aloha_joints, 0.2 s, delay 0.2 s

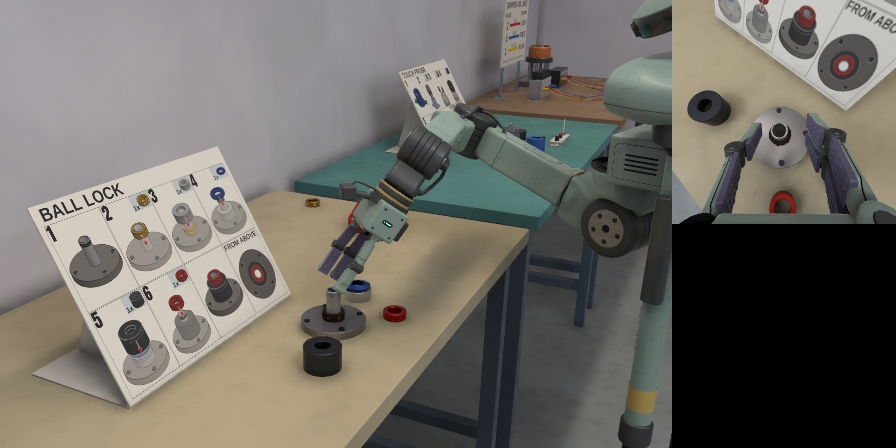R joints 7 107 -75 122 -99 77 63, 512 441 949, 32 48 -82, 84 -55 1, 56. Torso joints 581. Base. Camera -257 1260 1423, 65 -69 -32, -73 -69 0
[0.128, 1.871, -1.304, 2.122, -1.720, 1.339, 1.104, 0.46, 0.581, 0.000, 0.000, 0.000]

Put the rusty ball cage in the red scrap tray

[0.109, 1.823, -1.400, 2.155, -1.824, 1.286, 1.143, 0.23, 0.581, 0.000, 0.000, 0.000]
